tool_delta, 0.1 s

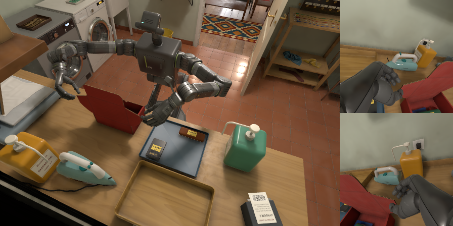R -462 689 676, 73 60 -33, -41 -1 -91, 20, tips 15 29 124, 21 65 126, 4 64 125, -12 65 122, -28 67 109. L -96 685 543, -76 60 24, 30 -1 95, 17, tips 16 -31 124, 21 -62 125, 4 -63 125, -12 -65 122, -28 -67 110. Base. Camera 897, 2 77 63, 100 -3 0

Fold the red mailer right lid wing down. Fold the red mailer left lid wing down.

R504500517499500501499t500500500i500499500m500500500r500500500l500499500 L506495529502500498504t500502501i500498501m500499500r500500500l500500500
